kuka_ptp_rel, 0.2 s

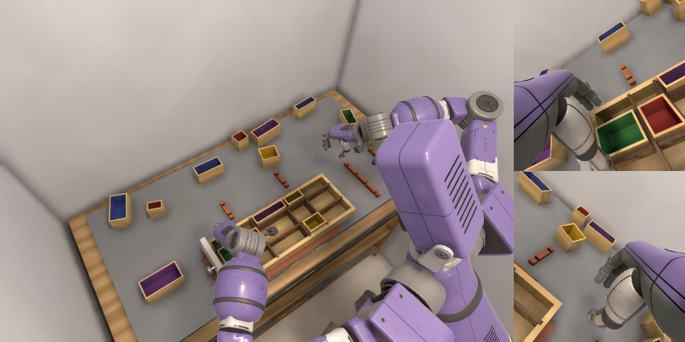R joints 148 64 -114 126 67 -68 67, 495 -217 185, 0 0 -100, 100 0 0, 42, tips 12 23 124, 21 79 125, 4 80 125, -10 40 66. L joints 125 71 -95 122 66 -65 51, 501 250 145, -3 0 -100, -99 10 3, 88, tips 8 9 123, 21 -93 125, 4 -94 126, -10 -40 66. Torso joints 392. Base. Camera 150 492 1104, 42 -41 -81, -70 -72 0

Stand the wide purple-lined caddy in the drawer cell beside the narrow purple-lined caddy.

R: PTP_REL {A1 0.00, A2 0.09, A3 -0.02, A4 -0.01, A5 0.00, A6 0.05, A7 -0.08}
R: GRIP(42.0)
L: PTP_REL {A1 0.02, A2 -0.07, A3 0.00, A4 0.03, A5 -0.03, A6 -0.07, A7 0.08}
SET_base({forward 3.7, left -11.1, turn_left 3.12})
